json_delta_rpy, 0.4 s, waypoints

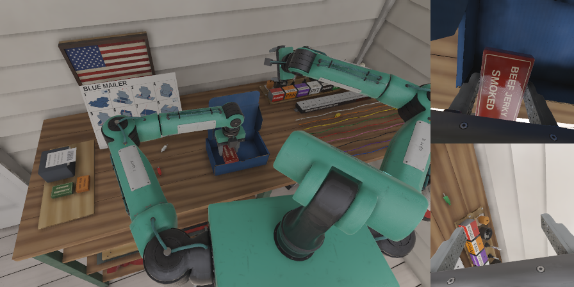R 751 -181 367, 83 10 -56, 55 9 83, 100. L 517 32 120, 1 0 -100, 14 -99 0, 57. Base. Camera -65 179 893, 63 -10 -77, -13 -99 2

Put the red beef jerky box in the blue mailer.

{"right": {"position": {"x": -0.1, "y": 0.5, "z": -0.1}, "rotation": {"roll": -0.1, "pitch": 0.0, "yaw": 0.0}}, "left": {"position": {"x": 50.1, "y": -37.5, "z": -29.0}, "rotation": {"roll": -0.4, "pitch": -0.3, "yaw": 0.3}, "grip": 0.49}, "base": {"forward": 0.0, "left": 0.1, "turn_left": 0.0}}
